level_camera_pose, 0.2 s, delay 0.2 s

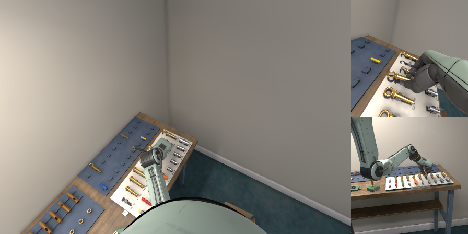R -97 854 477, -19 96 19, 56 -5 83, 0, tips 19 42 148, 22 69 150, 8 54 76, -13 52 67. Base. Camera 910, 0 76 65, 100 0 0
R476714369481596519556495583000t500500500i500500500m500500500r500500500 B500500500

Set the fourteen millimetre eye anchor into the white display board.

R476718369478595521558496581000t500501500i500499500r500499500
